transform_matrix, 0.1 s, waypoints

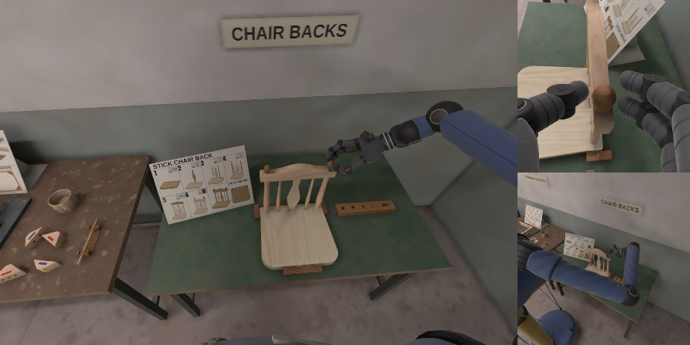R 737 -310 352, 10 79 -60, 100 -8 5, 31, tips 0 -28 176, 15 25 177, -15 27 178. Base. Camera 134 -12 998, 66 -2 -75, -3 -100 -1
matrix: 0.006 0.995 0.096 0.737 0.605 -0.080 0.792 -0.310 0.796 0.054 -0.603 0.352; gripper: 0.031; thumb: 0.000 -0.028 0.176; index: 0.015 0.025 0.177; middle: -0.015 0.027 0.178
base: 0.000 0.000 0.000

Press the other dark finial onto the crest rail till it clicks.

matrix: 0.012 0.994 0.107 0.739 0.600 -0.093 0.795 -0.310 0.800 0.055 -0.597 0.369; gripper: 0.032; thumb: 0.000 -0.027 0.176; index: 0.015 0.026 0.177
